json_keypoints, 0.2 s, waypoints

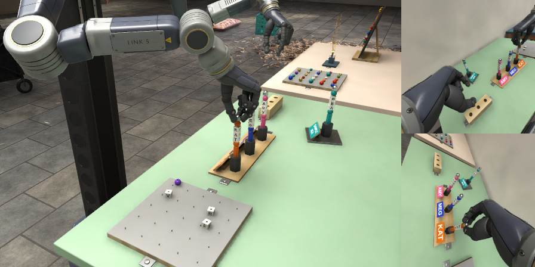R 520 -115 147, 0 -1 -100, 55 83 -1, 6, tips 11 37 124, 24 57 125, 7 60 126, -10 40 63, -21 39 57. L 450 302 205, 1 -41 -91, -93 33 -15, 18, tips 15 -23 124, 15 -71 126, 6 -43 74, -10 -40 66, -21 -39 59. Base. Camera 823 -792 487, -45 76 -47, 86 51 0
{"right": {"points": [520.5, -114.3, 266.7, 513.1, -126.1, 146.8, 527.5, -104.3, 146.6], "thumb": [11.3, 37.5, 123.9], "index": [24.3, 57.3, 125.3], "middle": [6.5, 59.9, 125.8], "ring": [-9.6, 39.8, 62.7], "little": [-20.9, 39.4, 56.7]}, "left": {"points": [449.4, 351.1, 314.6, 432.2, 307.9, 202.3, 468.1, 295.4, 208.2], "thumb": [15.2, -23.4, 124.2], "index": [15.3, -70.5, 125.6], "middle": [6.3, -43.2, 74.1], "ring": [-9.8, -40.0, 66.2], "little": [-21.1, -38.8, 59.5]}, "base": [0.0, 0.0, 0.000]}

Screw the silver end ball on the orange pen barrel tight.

{"right": {"points": [521.9, -114.0, 267.2, 512.9, -120.4, 147.2, 529.6, -109.3, 147.1], "thumb": [18.3, 43.5, 121.9], "index": [23.1, 53.6, 124.0], "middle": [6.2, 53.5, 122.6], "ring": [-9.6, 39.8, 60.4], "little": [-20.9, 39.4, 54.7]}, "left": {"points": [450.0, 351.0, 314.3, 432.9, 307.8, 202.0, 468.5, 295.4, 207.8], "thumb": [15.1, -23.0, 124.1], "index": [14.9, -69.9, 124.8], "middle": [6.3, -43.3, 74.3], "ring": [-9.9, -40.0, 65.9], "little": [-20.8, -38.8, 59.5]}, "base": [0.1, 0.0, 0.000]}
